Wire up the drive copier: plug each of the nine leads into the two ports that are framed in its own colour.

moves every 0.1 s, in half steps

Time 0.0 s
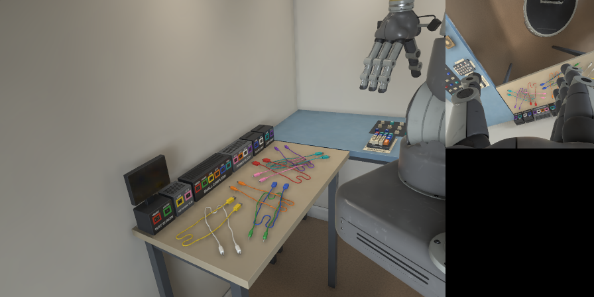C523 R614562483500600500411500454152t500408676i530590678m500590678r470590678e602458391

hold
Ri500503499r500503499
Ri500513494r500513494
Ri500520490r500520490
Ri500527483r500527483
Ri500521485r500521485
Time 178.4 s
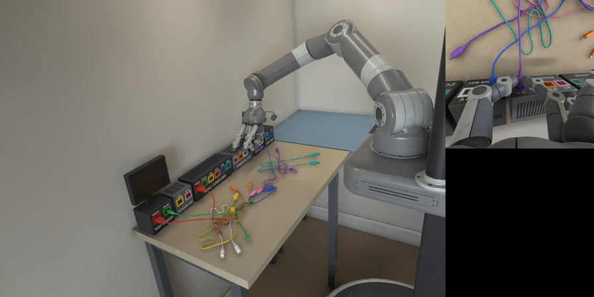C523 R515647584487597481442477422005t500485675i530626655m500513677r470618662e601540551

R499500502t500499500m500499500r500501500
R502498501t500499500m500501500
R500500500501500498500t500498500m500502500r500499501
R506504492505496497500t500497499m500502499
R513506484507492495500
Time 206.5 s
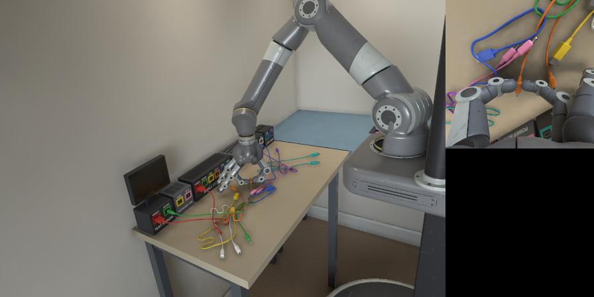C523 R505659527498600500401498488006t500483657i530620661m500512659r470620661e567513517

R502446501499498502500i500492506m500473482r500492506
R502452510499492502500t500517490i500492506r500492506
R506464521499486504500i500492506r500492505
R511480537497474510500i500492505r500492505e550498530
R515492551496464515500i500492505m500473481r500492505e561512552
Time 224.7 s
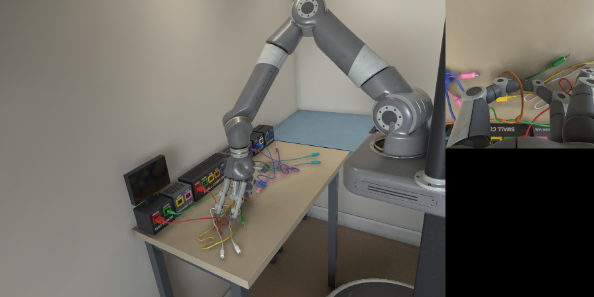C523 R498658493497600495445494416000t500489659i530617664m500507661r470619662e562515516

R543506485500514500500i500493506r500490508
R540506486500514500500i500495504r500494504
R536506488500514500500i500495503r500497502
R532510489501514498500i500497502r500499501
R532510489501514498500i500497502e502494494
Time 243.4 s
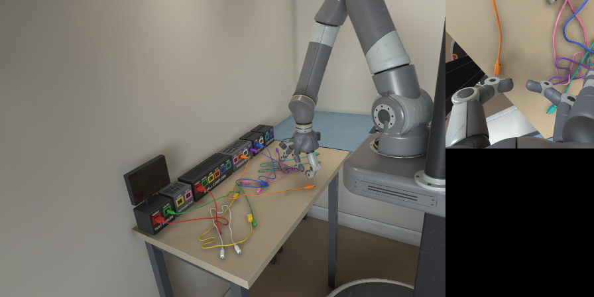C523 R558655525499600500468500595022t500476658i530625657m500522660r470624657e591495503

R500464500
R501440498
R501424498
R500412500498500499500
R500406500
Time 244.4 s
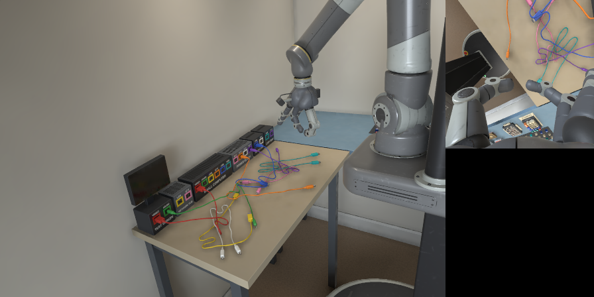C523 R558612525500600500468500595021t500477658i530625657m500522660r470624657e606484462

R500460500
R499480502
hold
R502500501
hold
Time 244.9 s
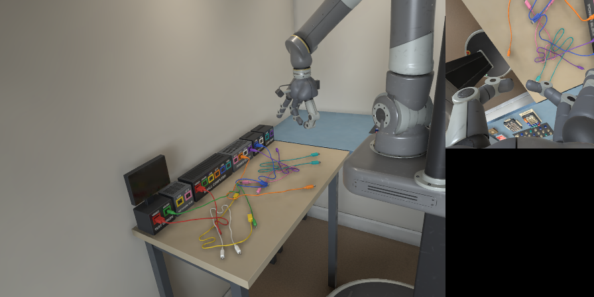C523 R558606525500600500468500595021t500477658i530625657m500522660r470624657e607484458

hold
R500508500e495508496
R500520500e495520496
R500532500e500532497
R500542500e502540501
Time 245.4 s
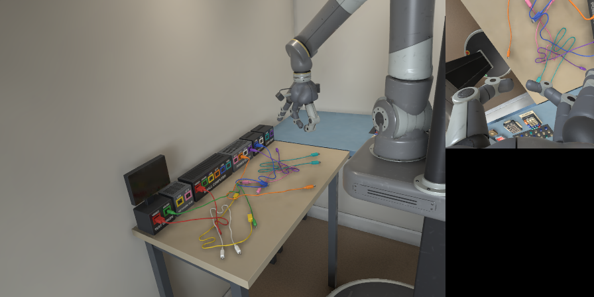C523 R558611525500600500468500595021t500477658i530625657m500522660r470624657e607488458

R500552500e501542506
R500550500e499542504
R500544500e500542500
R500540500e500542497
R500542500e500542500
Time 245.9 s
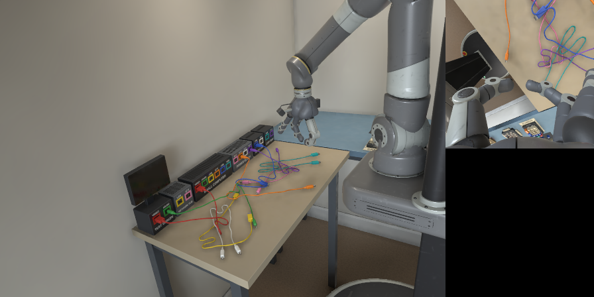C523 R558624525500600500468500595021t500477658i530625657m500522660r470624657e606500459

R500540500e501540498
R500538500e500540497
R500540500e500540500
R500538500e501540498
R500538500e500540497
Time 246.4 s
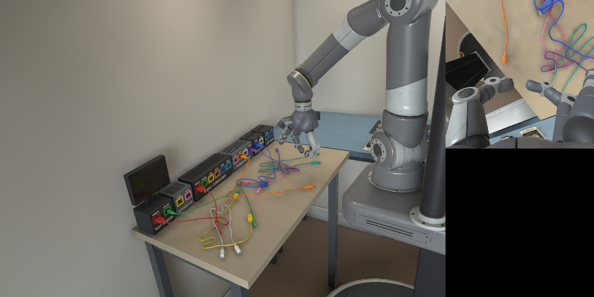C523 R558636525500600500468500595021t500477658i530625657m500522660r470624657e607512459

R500534500e501540496
R500526500e502540491
R500514500e501524493
R500504500
hold
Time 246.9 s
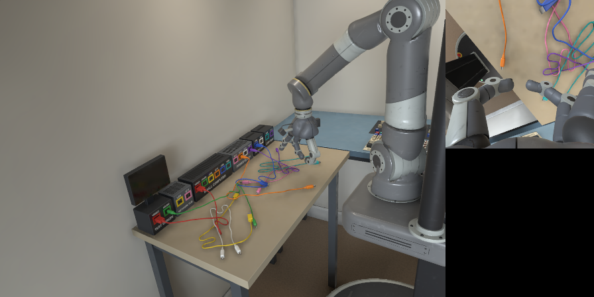C523 R558641525500600500468500595021t500477658i530625657m500522660r470624657e607519457

hold
hold
R500502497
R499508489500504500500
R499516476502510501500
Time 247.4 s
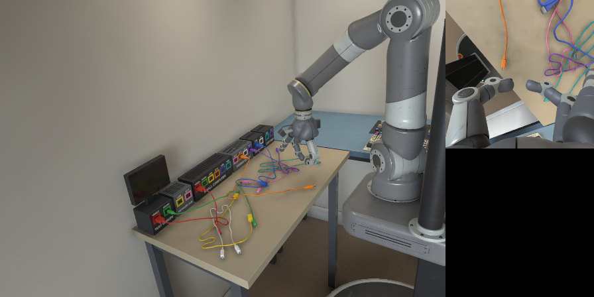C523 R558642523500600500470500596021t500477658i530625657m500522660r470624657e607519457

R497524462503516500500
R496530451503518500500
R495538455502516501500
R498542465502512501500
R498538480500508500500
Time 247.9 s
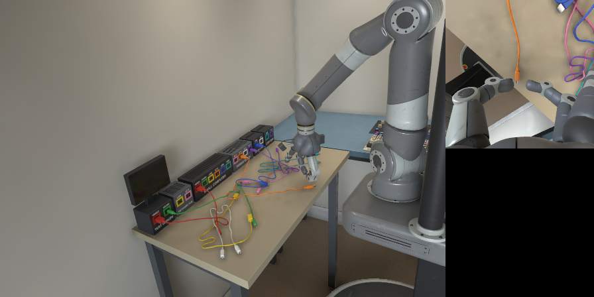C523 R557652512500600502484498599021t500477658i530625657m500522660r470624657e607519454

R499528492
R500516497
hold
hold
hold
hold
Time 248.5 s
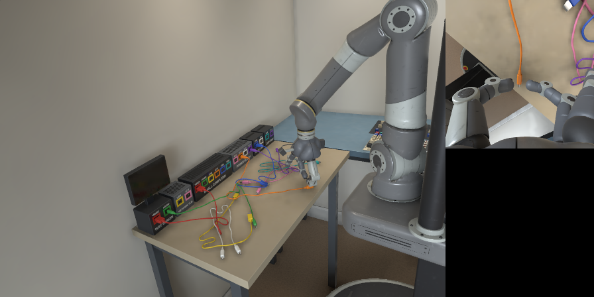C523 R557655512500600502485498599021t500477658i530625657m500522660r470624657e606519457

R502512501
R503524503
R502528501
R500526500
R500524500
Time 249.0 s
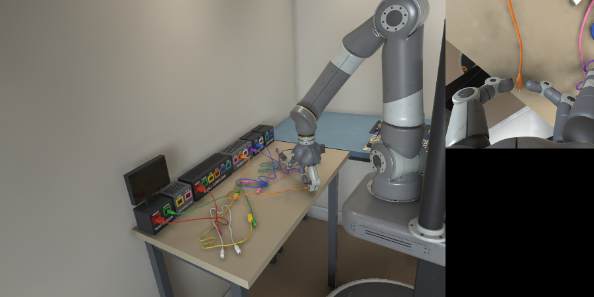C523 R557661512500600502485499599021t500477658i530625657m500522660r470624657e605519464

R502520501
R500510500
R500502500
hold
hold
Rt500504500m500495500
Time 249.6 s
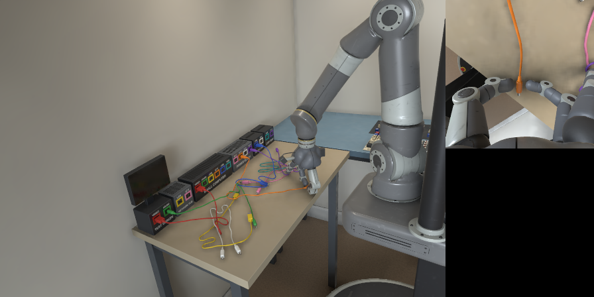C523 R557663512500600502485498599021t500477658i530625657m500522660r470624657e604519467

hold
Rt500504500m500495500
Rt500503500m500495500
Rt500503500m500495500
R500498500t500503500m500495500
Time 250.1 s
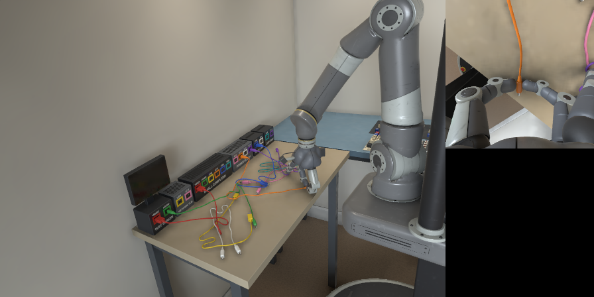C523 R557663512500600502485498599010t500482658i530625657m500515661r470624657e604519467

R500486500t500502498i500499501m500494497r500500501
R497470500500498500500t500510494i500494505m500483490r500496504
R489454501500490500500t500516490i500493506m500474482r500493506
R479444504500480500500t500518489i500492506m500472480r500493506
R464438510498466499500i500492506r500492506
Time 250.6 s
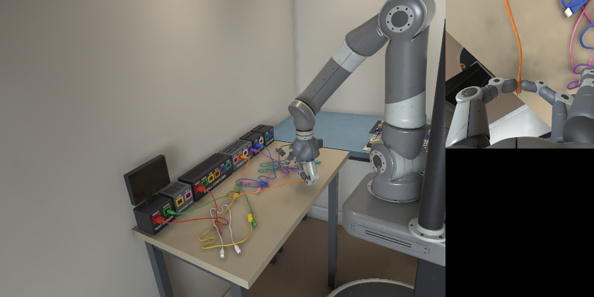C523 R554654513500600502477498597005t500483657i530618662m500512660r470619662e606519457

R449438513498454499500t500517490i500492506r500492506
R441436516497446500500i500492505r500492506
R436432515497442500500i500492505r500492505
R435434517500440500500i500492505r500492505
R432444517502438501500i500492505r500493504
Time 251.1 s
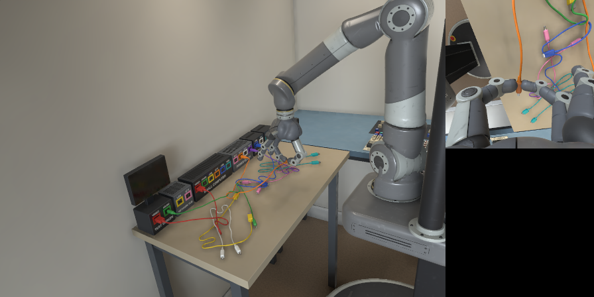C523 R538635517499600501431499573005t500484657i530606671m500512660r470606671e606519460

R431464516502436504500i500492505r500493504
R429486515504432508500
R427510513504428514500i500496502r500495502
R427528513506424518500
R425538514504420521500i500499500r500497501
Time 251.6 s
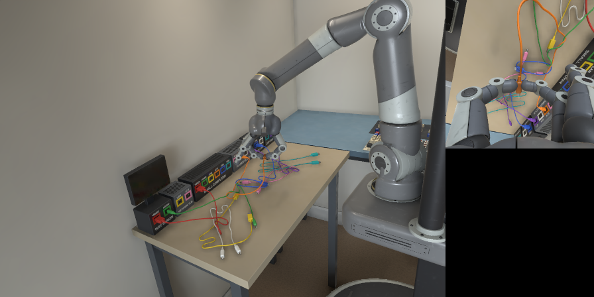C523 R518633521489599501401489513005t500484657i530597676m500512660r470598675e600520474

R419540514500416523500i500499500r500497501e474518590
R421542516494418523500
R425540517492422522500i500498501
R430536513491428518500
R436532513490436515500
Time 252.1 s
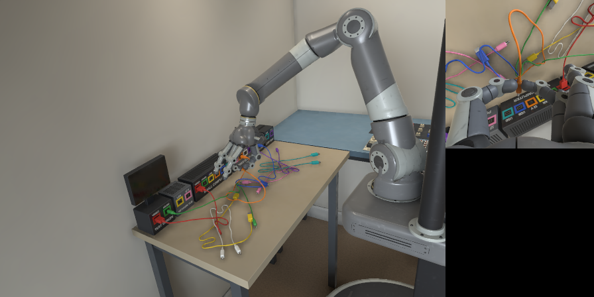C523 R496644524477595481424470442005t500484657i530595676m500512660r470595676e592530503

R442532518490452512500
R446532523494468508500
R456526523496482505500
R469520519
R486510512502500501500
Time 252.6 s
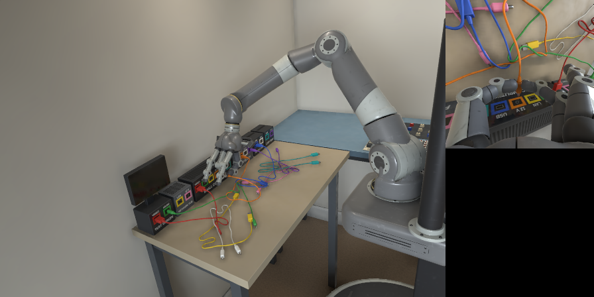C523 R483651529478593469445462426005t500484657i530595677m500512660r470595676e582544522

hold
hold
hold
hold
Ri500512493r500511494
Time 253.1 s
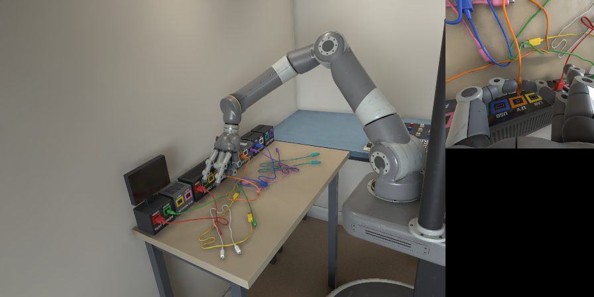C523 R482652530478593470445463425005t500484657i530595676m500512660r470595676e582544522

Ri500517490r500517490
Ri500517490r500517490
Ri500516489r500516489
Ri500514489r500512491
Ri500512491r500509493
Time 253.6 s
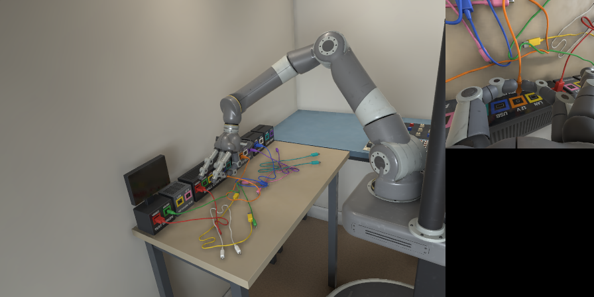C523 R482652530478593470445463425005t500484657i530621660m500512660r470620660e582544522

Rr500506496
Ri500504497r500504497
hold
hold
R492500507
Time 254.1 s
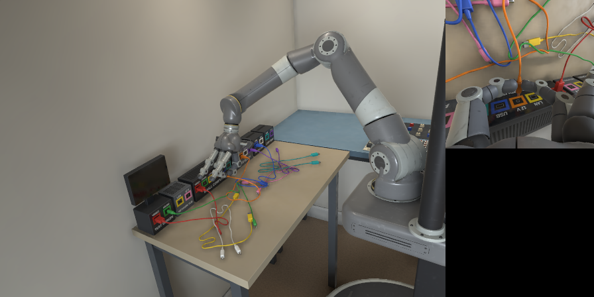C523 R482652530478593470445463425005t500484657i530627655m500512660r470621660e582544522

R486500512
R487502510
R489500507
R492498507
R493500505
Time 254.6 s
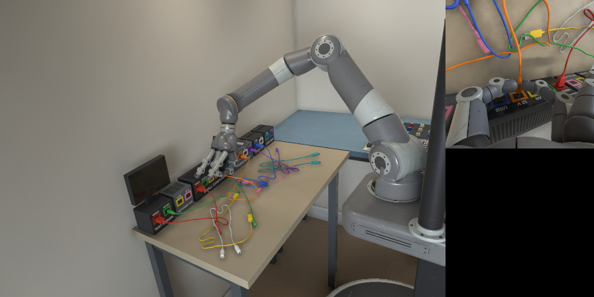C523 R479652532478593470445463425005t500484657i530627655m500512660r470621661e579546523

R496500502
hold
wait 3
R495500503
R493500505
R492502507
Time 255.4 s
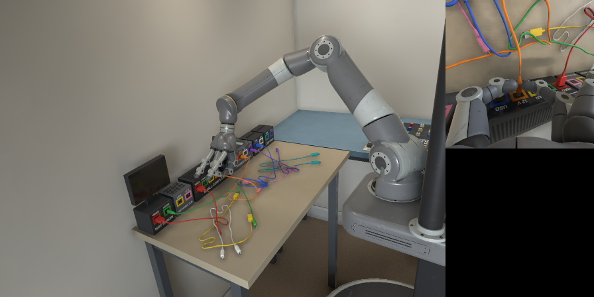C523 R478652532478593470445463426005t500484657i530627655m500512660r470620661e579547524

R489502507
hold
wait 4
R496500502t500509495m500485491r500503497
R500500500t500501500m500499500r500501500
R501500498t500498500m500501500
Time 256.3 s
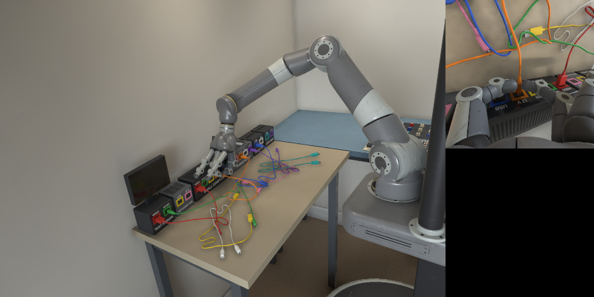C523 R478652533478593470445463426006t500483657i530627655m500513660r470620661e579547524

Rt500497500m500502500r500501499
R505502494505496497500t500496499m500502499r500500501
R509504489511494493500t500496500m500505500r500501499
R508504486512492492500i500499501m500505500r500502498
R512506489513492490500t500497501m500503500r500503497
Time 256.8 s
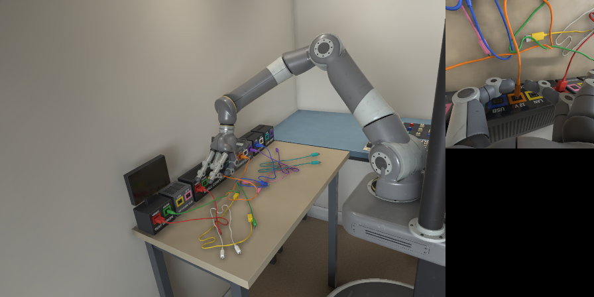C523 R480652531482595475447469421017t500478657i530626655m500518660r470620661e577545521

R510504488513492490500t500499501i500499501r500505495
R509500489512494492500t500501501i500499501
R505502494508496493500t500501500
Rr500505496
R500500500500500500500
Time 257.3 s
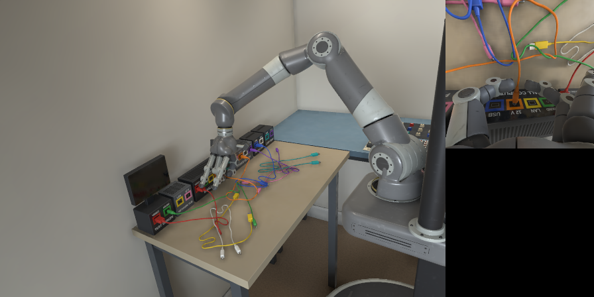C523 R482653529489598482449479416018t500478658i530625657m500519660r470620661e575543516

hold
Rt500504500m500496500
Rt500505500m500495500
Rm500495500
Rt500504500m500495500
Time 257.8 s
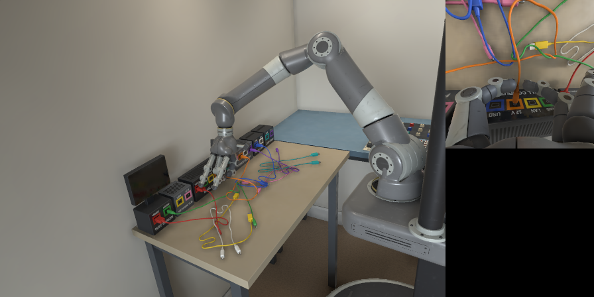C523 R482653529489598482449479417010t500482658i530625657m500515660r470623659e575543516

Rt500503500m500495500
Rt500504500m500495500
Rt500504500m500495500
Rt500504500m500495500
Rt500505500m500495500
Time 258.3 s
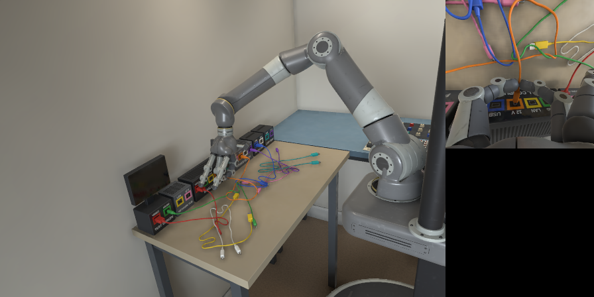C523 R482653529489598482449479417000t500486659i530625657m500509661r470623659e575543516

Rt500505499m500494499
Rt500504497i500499501m500494496r500501499
Rt500510493i500496503m500484490r500498502
Rt500512491i500492507m500481487r500494505
Rt500509495i500493506m500487492r500490508
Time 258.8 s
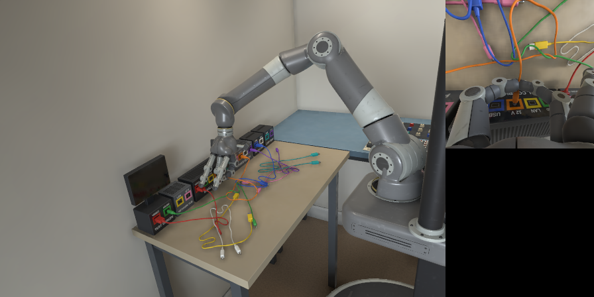C523 R482653529489598482449479417000t500488658i530621660m500506659r470620661e575543516

Rt500507496i500492506m500489494r500491507
Ri500492506r500494504
Ri500492506r500496503
Ri500492505
Rt500509495i500495503m500487492
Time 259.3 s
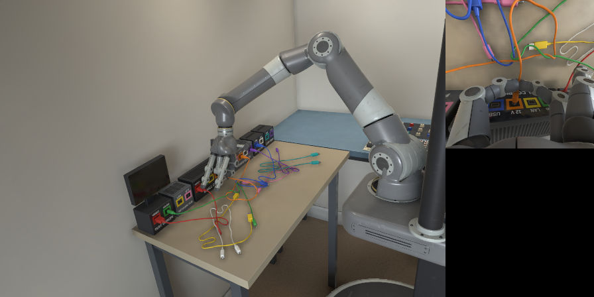C523 R482653529489598482449479417000t500488658i530609670m500506660r470610669e575543516

Rt500510494m500484490
Rt500512493i500496502m500482489
Rt500513492i500495503m500480487
Rt500514491i500495503m500478485
Rt500515490i500496502m500477484r500497502
R499500504i500498501
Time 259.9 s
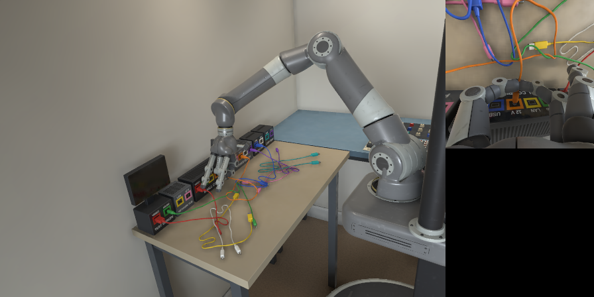C523 R482653529489598482449479417000t500488658i530600674m500506659r470610669e575543516

R497498507i500498500
R494500508i500498501
R491500508i500497501
R488500508i500496501
R487500510i500497501
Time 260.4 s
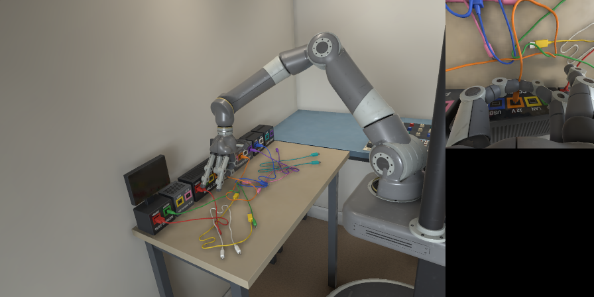C523 R481653529489598482449478417000t500488658i530595676m500506659r470609670e575543517

hold
R487500507
R488498508
hold
R495500509
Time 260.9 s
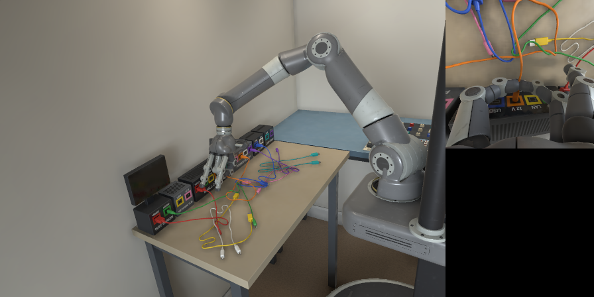C523 R481653530489598482449478417000t500488658i530595676m500506659r470608670e574544517

R495502509
R494504508
R494504508
R492502507
R491500505
R491500508
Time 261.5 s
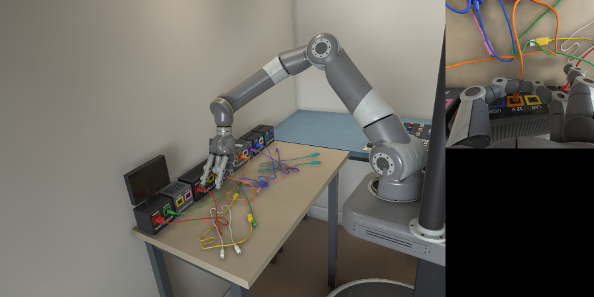C523 R480653530488598482449478417000t500488658i530595676m500506659r470608670e574544517

R492500509
hold
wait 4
R496500505t500513491i500502499m500480486r500501499
R500500500t500503496i500514493m500493494r500504497
R500500500t500493500i500523486m500509499r500512491
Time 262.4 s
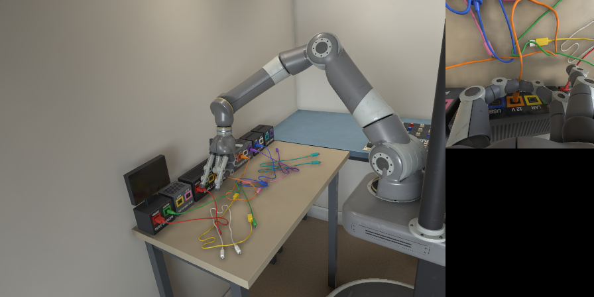C523 R481653530488598482449478417000t500487657i530604672m500506659r470609670e574543517

R500496500t500489500i500521486m500515501r500516487
R501486498t500489501i500515488m500515501r500514488
R505476497i500510492m500509501r500509492
R517474498503500497500t500497500m500503500r500505496
R531476499507498495500t500499500r500505496
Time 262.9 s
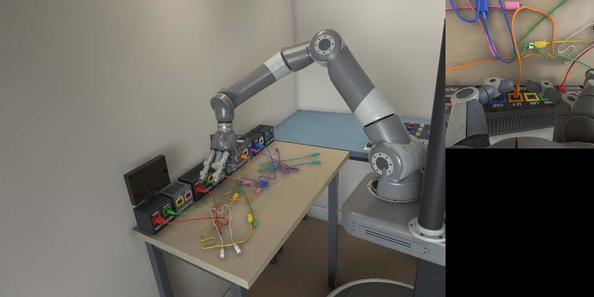C523 R483648530490598484449481416022t500476658i530625657m500521660r470623659e576541515

R548484500511496493500t500501500m500499500
R562494503513496493500
R569498507516496490500
R569498507516496490500
R556498504512496492500r500502498
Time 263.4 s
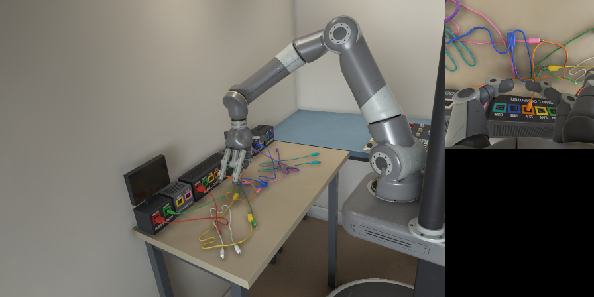C523 R501647531498600497451496413020t500477658i530625657m500521660r470623658e584532504

R539498503508498493500
R519500502505498497500
hold
hold
hold
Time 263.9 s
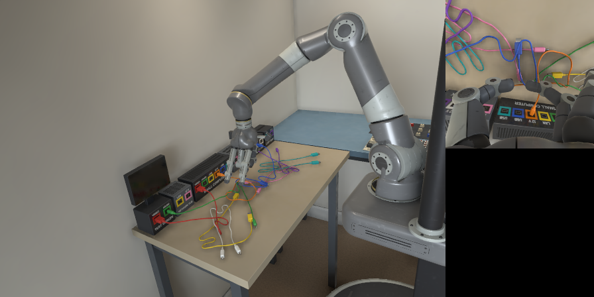C523 R505646531500600500453500412020t500477658i530625657m500521660r470623659e586530501

hold
R507510495497494500500r500502498
R513524493494488501500t500502499i500498502m500496499r500501499
R512536494496490502500t500500499i500500501m500499500r500502498
R505540497497496503500t500503499i500497502m500495498r500501499
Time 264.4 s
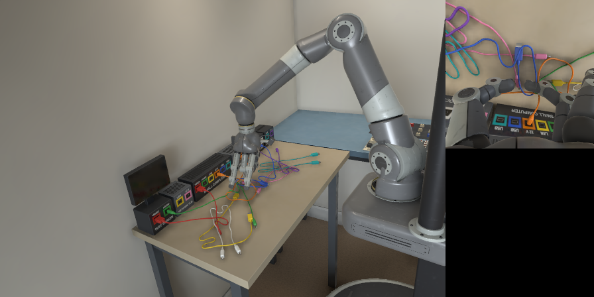C523 R507652530499600497458497409017t500478657i530625657m500519660r470622660e586531503

R501536498t500500501i500500499m500501501r500504496
R503530500t500500501i500502498r500504496
R500524500i500505496m500502501
R500520500500498500500r500504496
R500512500r500503497
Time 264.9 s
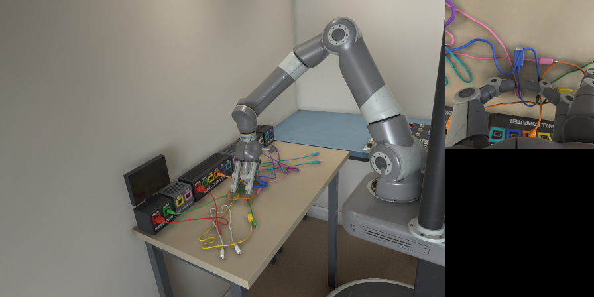C523 R507660530499600497459496409017t500479658i530624658m500519660r470622660e584533507

R500502500500500500500
hold
hold
Rt500504500m500496500
Rt500505500m500495500
Rt500505500m500495500
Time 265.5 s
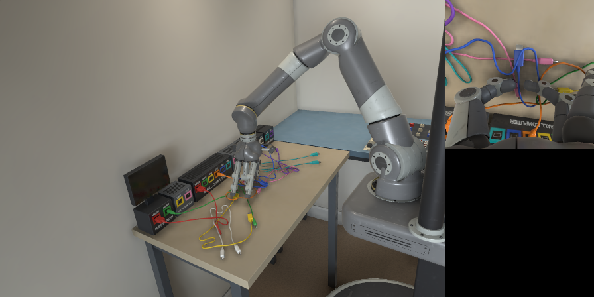C523 R507660530498600497459496409012t500481658i530625657m500516660r470621660e584533507

Rt500504500m500495500
Rt500504500m500495500
Rt500504500m500495500
Rt500504500m500495500
Rt500504500m500495500
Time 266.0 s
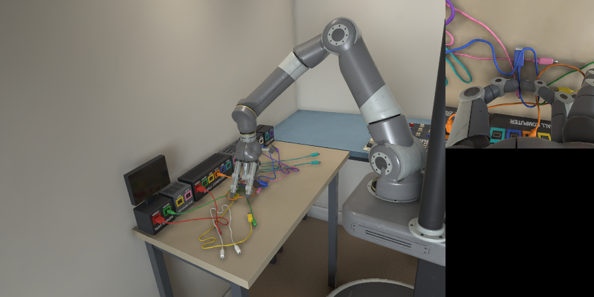C523 R507660530498600497459496409000t500486659i530625657m500510660r470621660e584533507

Rt500505499m500494499
R499498502t500506499m500494499
R490492502t500502498i500499500m500496498
R482484503t500506496i500497503m500490494r500501499
R478478505497500500500t500509493i500493506m500485490r500497503
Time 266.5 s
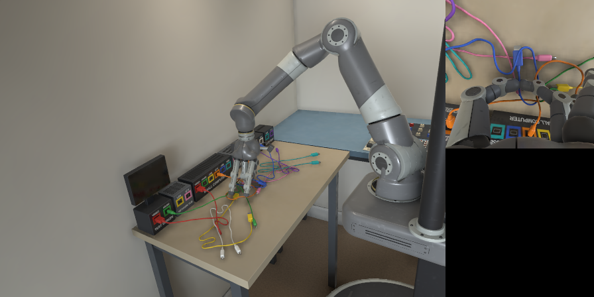C523 R505658531498600497459496409000t500488659i530624658m500508661r470620661e583533507

R481474505t500511493i500493506m500484490r500493505
R494468501t500510494i500490508r500492506
R512462492i500493505r500492506
R527464486i500496503r500492505
R534472484499498502500i500498501r500494504
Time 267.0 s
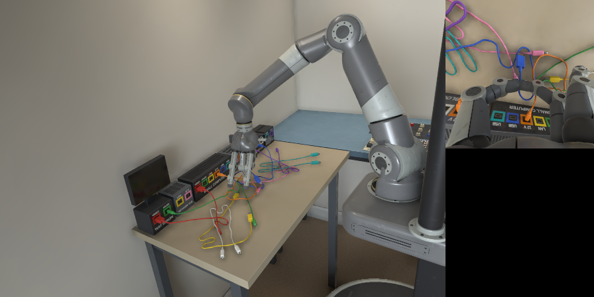C523 R505649529498600496459495409000t500489658i530608670m500507660r470609669e587530503

R539490480499496502500
R545504480500496500500r500496502
R549512478500494497500i500496502r500497502
R547514476498494499500i500495503r500497502
R546516478500494500500i500494503r500497501
